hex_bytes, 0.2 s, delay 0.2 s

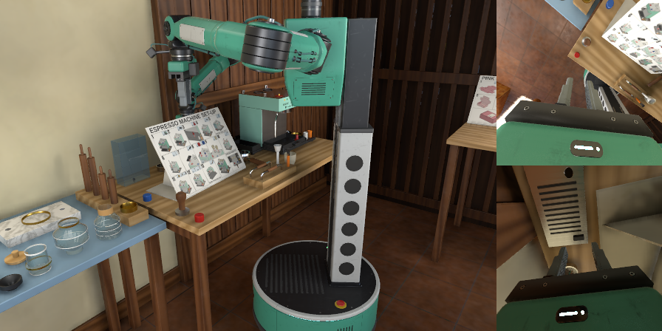R -282 517 1704, 0 100 0, 81 -1 -58, 46. L -196 225 1165, -1 100 0, 24 0 97, 25. Base. Camera 628, -1 35 94, 100 2 0

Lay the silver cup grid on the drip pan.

7FD7FC8227FF7FF81093D800800800800800800C66800800800
